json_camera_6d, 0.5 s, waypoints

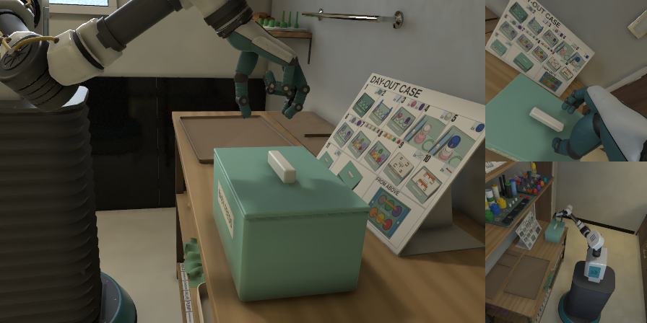R 39 -83 674, -2 94 34, 98 -5 18, 52, tips 15 13 124, 24 80 125, 7 80 125, -10 40 66, -22 39 59. Base. Camera 1186, 4 -94 -34
{"arm": {"position": [0.039, -0.083, 0.674], "rotation": [-0.186, -0.339, 0.922, 0.983, -0.049, 0.180], "gripper": 0.052, "thumb": [0.015, 0.013, 0.124], "index": [0.024, 0.080, 0.125], "middle": [0.007, 0.080, 0.125], "ring": [-0.010, 0.040, 0.066], "little": [-0.022, 0.039, 0.059]}, "base": [0.000, 0.000, 0.000]}

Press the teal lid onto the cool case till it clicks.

{"arm": {"position": [0.031, -0.099, 0.667], "rotation": [-0.186, -0.342, 0.921, 0.982, -0.048, 0.181], "gripper": 0.060, "thumb": [0.015, 0.009, 0.124], "index": [0.024, 0.085, 0.125], "middle": [0.007, 0.085, 0.125], "ring": [-0.010, 0.040, 0.066], "little": [-0.021, 0.040, 0.059]}, "base": [0.000, 0.000, 0.000]}
